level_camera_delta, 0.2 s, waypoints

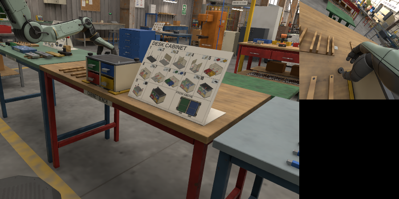R -251 292 1436, 4 100 0, 96 -4 29, 44, tips 19 24 149, 30 88 150, 8 88 150, -13 48 80. Base. Camera 1233, 2 34 94, 100 -6 0

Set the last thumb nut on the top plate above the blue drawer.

R501517499501500499501t500500500i500500500m501501500r500500500 B500500500
